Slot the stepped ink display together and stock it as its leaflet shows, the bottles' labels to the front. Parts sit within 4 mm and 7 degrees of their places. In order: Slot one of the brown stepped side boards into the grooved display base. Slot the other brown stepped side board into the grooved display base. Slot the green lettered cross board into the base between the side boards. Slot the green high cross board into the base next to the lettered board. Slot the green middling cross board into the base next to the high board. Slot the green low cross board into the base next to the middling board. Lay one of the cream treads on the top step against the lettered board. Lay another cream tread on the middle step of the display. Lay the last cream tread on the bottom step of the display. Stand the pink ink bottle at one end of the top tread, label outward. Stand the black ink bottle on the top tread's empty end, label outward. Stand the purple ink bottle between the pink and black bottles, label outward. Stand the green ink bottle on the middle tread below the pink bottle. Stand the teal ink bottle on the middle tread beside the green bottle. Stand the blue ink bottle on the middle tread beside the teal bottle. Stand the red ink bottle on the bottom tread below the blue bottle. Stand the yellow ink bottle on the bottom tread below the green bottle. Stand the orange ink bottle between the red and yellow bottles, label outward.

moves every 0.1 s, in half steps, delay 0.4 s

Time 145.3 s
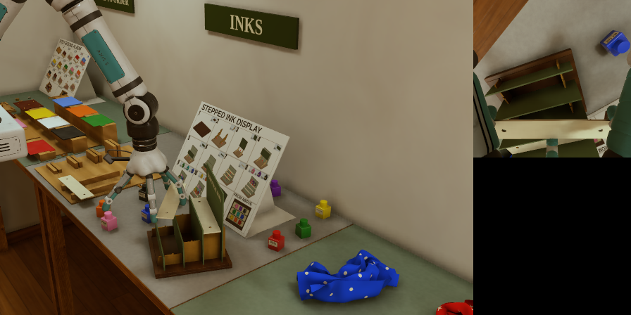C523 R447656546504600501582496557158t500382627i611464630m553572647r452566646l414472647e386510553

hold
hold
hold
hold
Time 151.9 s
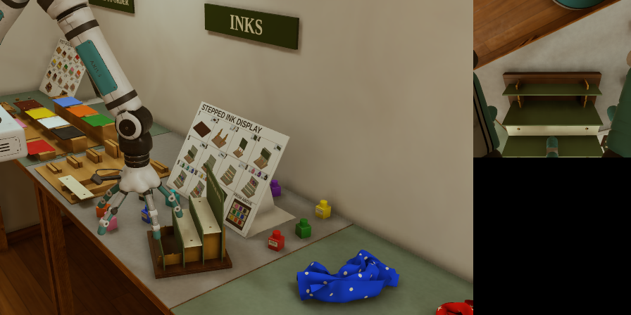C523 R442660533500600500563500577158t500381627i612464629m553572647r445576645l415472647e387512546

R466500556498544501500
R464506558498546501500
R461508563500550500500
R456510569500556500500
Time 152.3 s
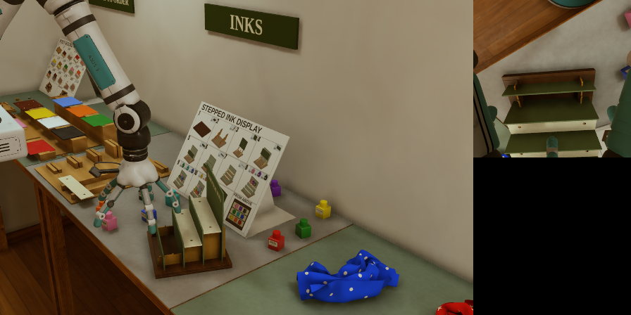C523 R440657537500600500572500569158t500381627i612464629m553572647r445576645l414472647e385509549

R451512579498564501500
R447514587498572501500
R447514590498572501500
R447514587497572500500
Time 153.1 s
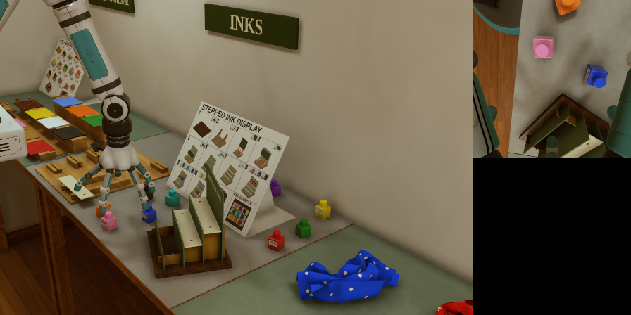C523 R421661568498600498600502491158t500381627i612464629m553572647r445576645l415472647e380506565

R447514587497570500500
R446516588497572500500
R446516588496574498500
R447516590496574498500
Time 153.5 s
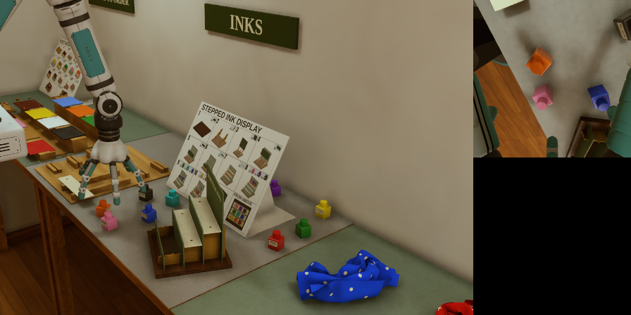C523 R410665587496600496581501441158t500381627i612464629m553572647r445576645l415472647e379507577

R446514588497574500500
R447514587497572500500
R452514578496566498500
R466510559499548498500
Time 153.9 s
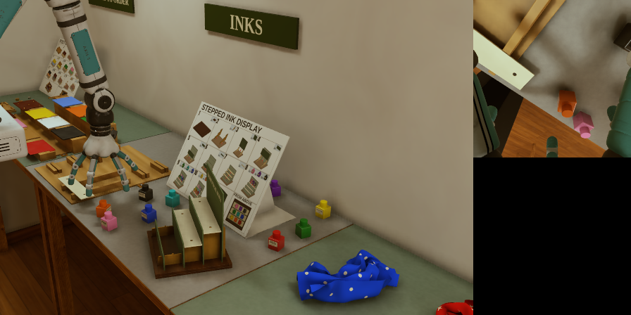C523 R398668607495600495539497408158t500381627i612464629m553572647r445576645l415472647e375509590

R478504536500530500500
R491500515500516500500
R497500503
hold
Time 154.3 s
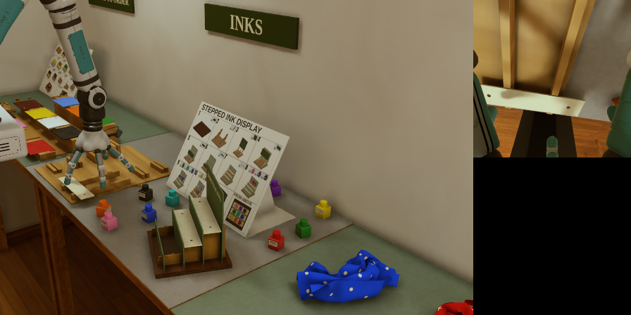C523 R387672625494600494487493401158t500381627i612464629m553572647r445576645l415472647e369513603

hold
hold
hold
R502498496
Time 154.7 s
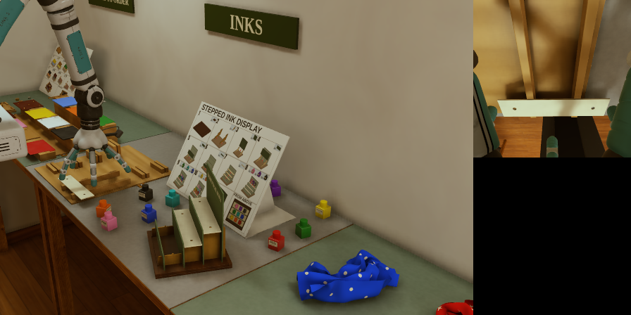C523 R384673631493600494473493404158t500381627i612464629m553572647r445576645l415472647e368514606

R503498495
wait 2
R499500498
R499510498
R500520497
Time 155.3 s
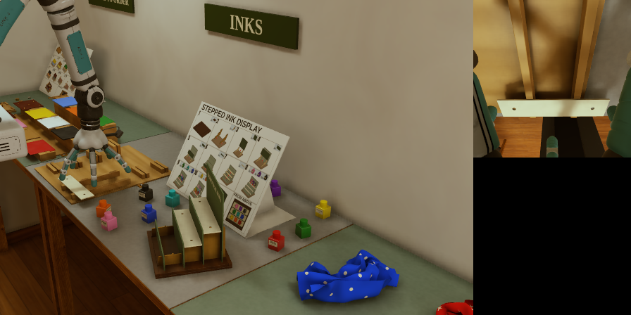C523 R384673631493600494473493404158t500381627i612464629m553572647r445576645l415472647e368514606

R500532497
R500540497
R499536496
R500524497
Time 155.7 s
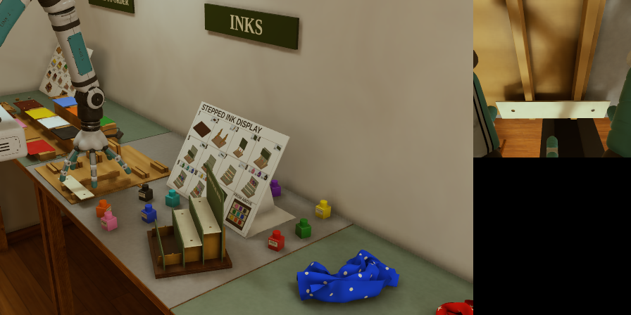C523 R384674630493600494473493404158t500381627i612464629m553572647r445576645l415472647e368515607

R499510498
hold
hold
hold
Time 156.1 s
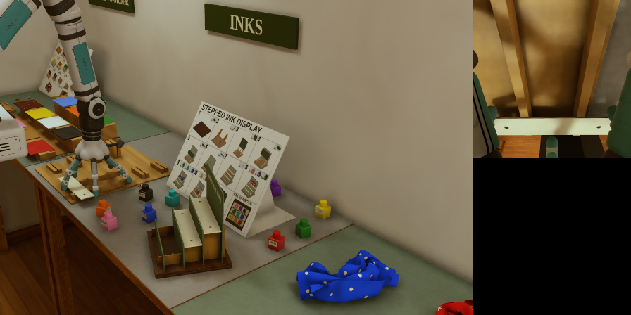C523 R384682630493600494473492404158t500381627i612464629m553572647r445576645l415472647e372521611

Rr503496501
hold
Rr503496501
Rr503496501
Rr503496501
Rr503496501
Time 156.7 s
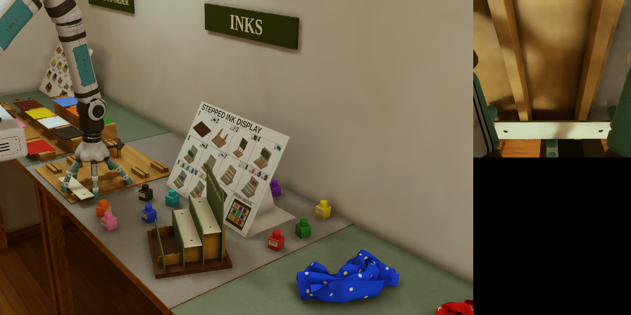C523 R384683631493600494473493404158t500381627i612464629m553572647r446575645l415472647e373522612

Rr503496501
Rr503495501
Rm499502500
Rl499501500
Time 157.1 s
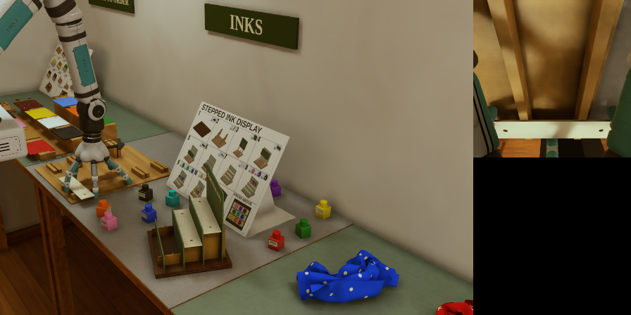C523 R384683630493600494473493404158t500381627i612464629m553572647r450570646l415472647e373522612

Rm498503499
Rm497503499l498503499
Rl497503499
R500486497r503496501l497504499
R500474497
R500470497
R500472497
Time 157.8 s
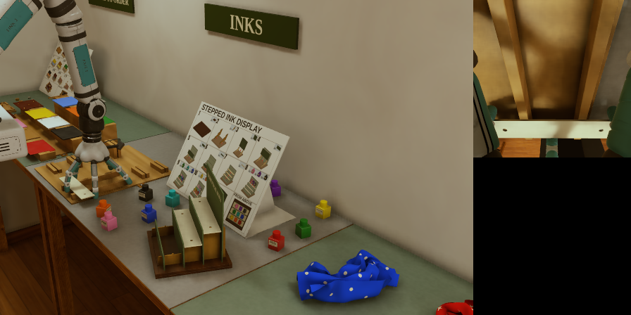C523 R384683630493600494473493404158t500381627i612464629m552573646r450568646l415472647e373522612

R500482497
hold
hold
R499482496500498500500
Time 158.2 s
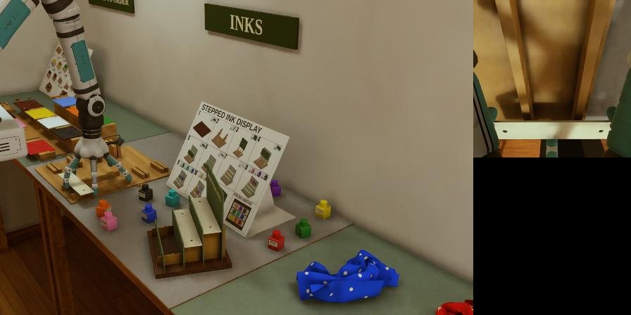C523 R384679630493600495473493404158t500381627i612464629m552573646r450569646l413474646e371519610

R501466489501492502500
R512456467503474500500
R523454443504456499500
R529464425506442501500
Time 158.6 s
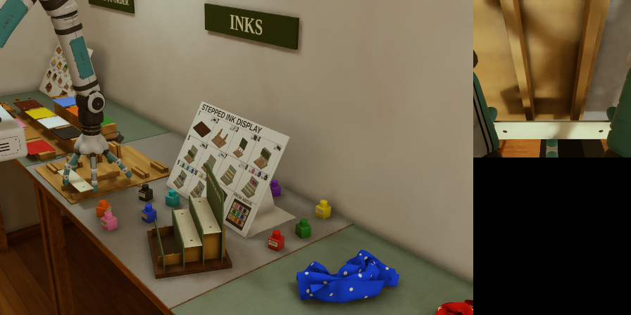C523 R384677630493600494473493404158t500381627i612464629m552573646r450569646l413474646e370517609

R533478414506434501500
R536488408504428499500
R535494407503426497500
R535496407503426497500
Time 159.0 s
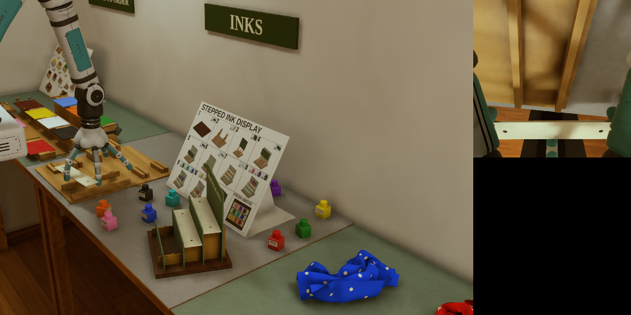C523 R387668624494600495491495401158t500381627i612464629m552573646r450569646l413474646e368510600

R535494410503428497500
R534494412503430497500
R531494415502432496500
R533494417500434497500
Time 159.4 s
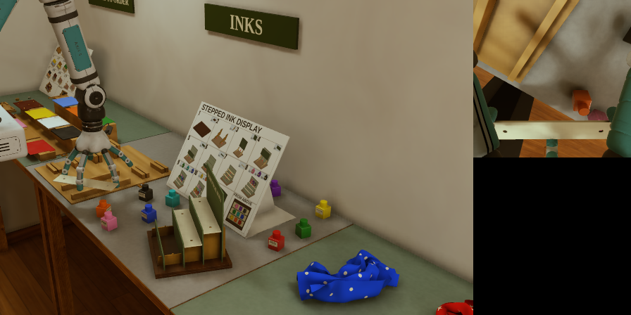C523 R395665605497600497543499409158t500381627i612464629m552573646r450569646l413474646e371506588

R531496421500436497500
R530496423500438497500
R529494425499440496500
R529494425499440496500
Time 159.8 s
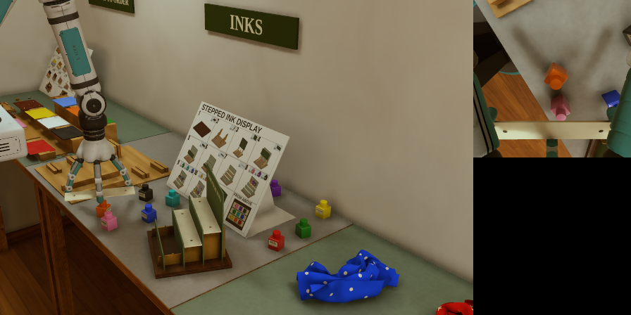C523 R402664586500600499582500443158t500381627i612464629m552573646r450569646l413474646e375504576

R530496426499440496500
R530496426497442497500
R530496426496440495500
R530496423496438495500
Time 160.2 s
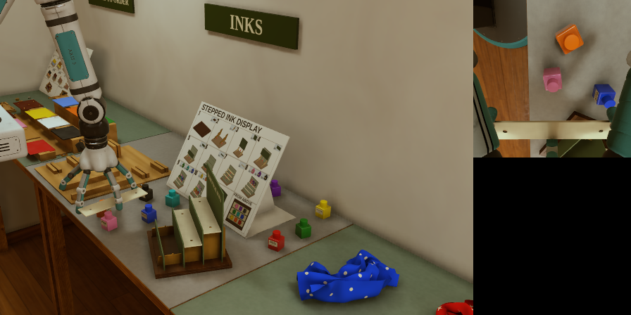C523 R409664570502600500599498487158t500381627i612464629m552573646r450569646l413474646e377504565

R538500420496438495500
R552510419496436495500
R564522424497444497500
R573534441497460497500
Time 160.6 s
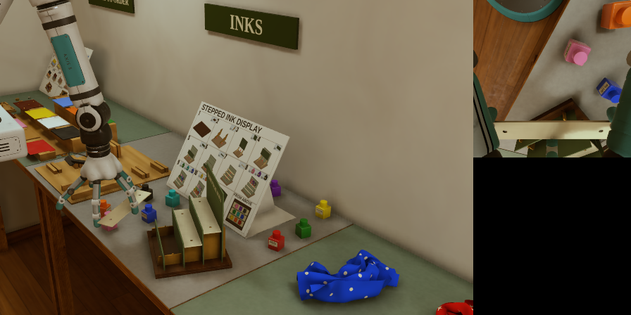C523 R416663554505600501595495531158t500381627i612464629m552573646r450569646l413474646e378505556

R566536461497476497500
R547530482
R526518494499498498500
R510506500
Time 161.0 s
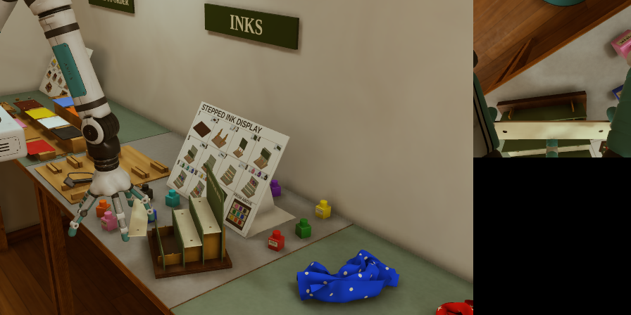C523 R427665537507600502571493570158t500381627i612464629m552573646r450569646l413474646e384509546

hold
hold
hold
hold
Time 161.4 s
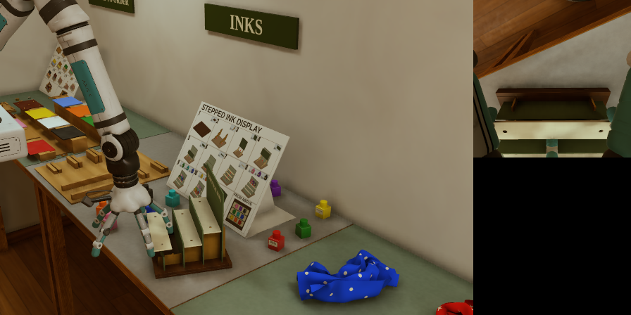C523 R439672531507600502563493577158t500381627i612464629m552573646r450569646l413474646e392517542

R498498501
R497498503
hold
hold
hold
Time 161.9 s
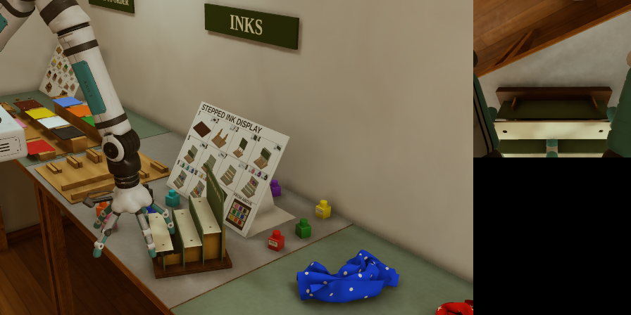C523 R439672531508600502563493577158t500381627i612464629m552573646r450569646l413474646e392517542

R500506503500500503500m501500500r502497501l501499500
R503516503498500507500m501500500r500499500l500499500
R504520502m500501500r500501500l499500500
R504518502500500503500r499501500
R501510502
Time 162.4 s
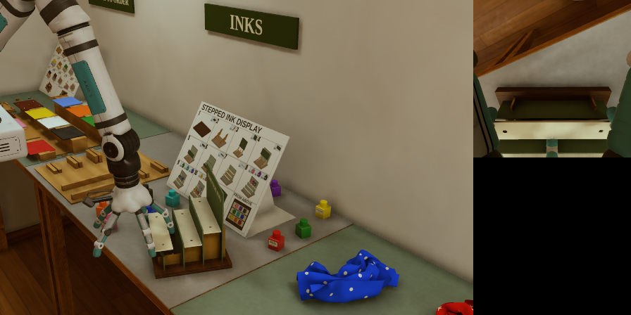C523 R439672532508600502563493577158t500381627i612464629m552573646r450569646l413474646e392517542

hold
Rt500503503i497501503
hold
Rt500499499i500500499m501499500r502498502l502499500
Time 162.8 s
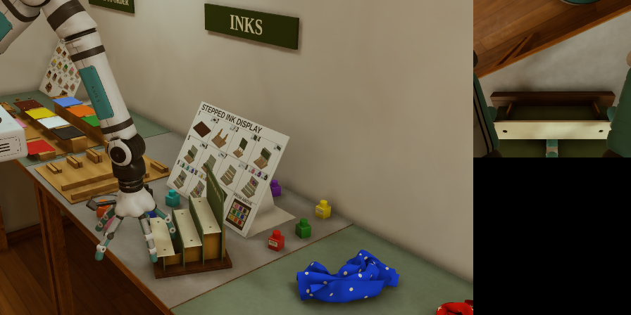C523 R440676532504600501563496577158t500381627i612464629m552574646r449570645l413473646e396521542

Rt500498498i502499498
Ri502499498r501499502l501499500
Rr500501501
Rr499502500
